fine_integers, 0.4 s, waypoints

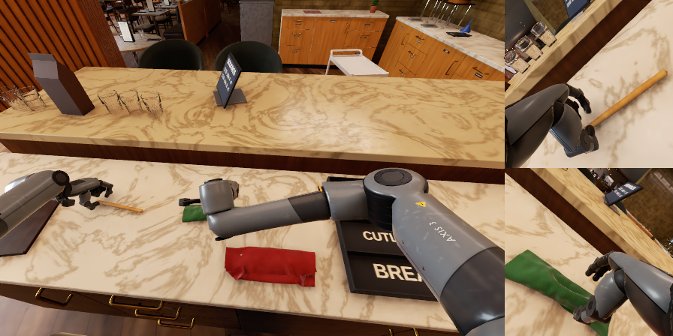R 505 138 72, 0 0 -100, 100 3 0, 64, tips 17 7 124, 27 87 125, 6 87 125, -16 87 121. L 512 610 19, 0 1 -100, -99 14 0, 11, tips 17 -27 108, 26 -66 109, 6 -44 75, -13 -40 67. Base. Head 6 46. Camera 131 9 644, 69 7 -72, 10 -100 0
50528,13808,7189,21807,22539,-25,6396,1685,654,12352,2720,8685,12502,560,8716,12451,-1617,8688,12087,51193,61001,1894,-20581,23638,28,1141,1728,-2690,10824,2567,-6580,10924,560,-4382,7508,-1310,-4022,6681,0,0,0,982,7992

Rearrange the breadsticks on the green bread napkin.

50468,14438,2474,21808,22553,28,6397,1691,620,12352,2737,8663,12503,560,8695,12449,-1642,8666,12087,51204,61029,-234,-20581,23632,45,1091,1730,-2593,10713,2544,-6505,10927,560,-4384,7520,-1312,-4022,6693,12,0,-1,982,7992
